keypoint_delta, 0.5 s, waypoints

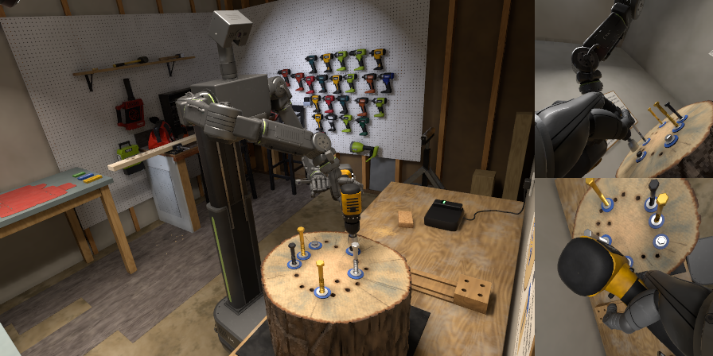R 226 456 875, 89 37 -27, -42 89 -16, 12, tips 28 26 94, 19 67 96, 5 36 75, -8 29 69, -25 42 68. L 111 513 998, -5 57 -82, 4 82 57, 0, tips 29 -55 86, 17 -35 54, 5 -34 54, -8 -32 49, -18 -32 46. Base. Camera 1566, -5 38 92, 99 12 0

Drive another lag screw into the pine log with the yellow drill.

R498494500495512502500499505t497543478i499509502m500495482r499506469l505492470 L500500501499499499499499500t500500500i500500500m500500500r500500500l500500499 B500500500
